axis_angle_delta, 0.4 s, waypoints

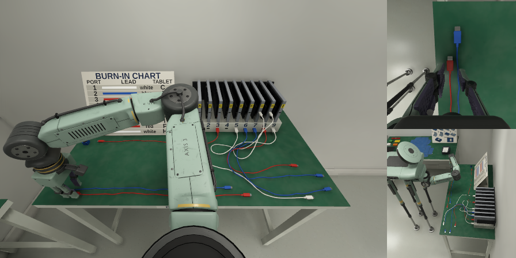R 479 413 845, 0 13 -99, 100 -1 0, 29. Base. Head 0 43. Camera 238 0 1353, 73 0 -69, 0 -100 0

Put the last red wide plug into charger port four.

position: -0.3 0.0 -2.5; gripper: 2.3
base: 0.0 0.0 0.0
